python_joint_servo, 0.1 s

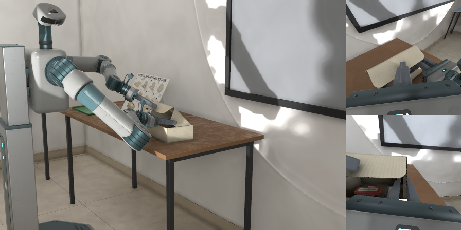R joints 40 36 -73 121 -28 -81 85, 672 -158 107, 98 -5 -21, -6 -100 -7, 18. L joints 86 24 -105 128 16 -73 92, 614 -52 182, 75 -42 -50, -49 -87 0, 0. Torso joints 661. Base. Camera -472 -2203 652, 48 85 -21, 87 -49 0
right.servo_j([0.703, 0.630, -1.268, 2.118, -0.482, -1.413, 1.487])
right.gripper.move(0.018)
left.servo_j([1.507, 0.415, -1.826, 2.231, 0.272, -1.275, 1.611])
left.gripper.move(0.000)
torso.move(0.661)
base.move(0.000, 0.000, 0.000)

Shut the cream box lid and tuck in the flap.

right.servo_j([0.656, 0.652, -1.276, 2.215, -0.525, -1.476, 1.468])
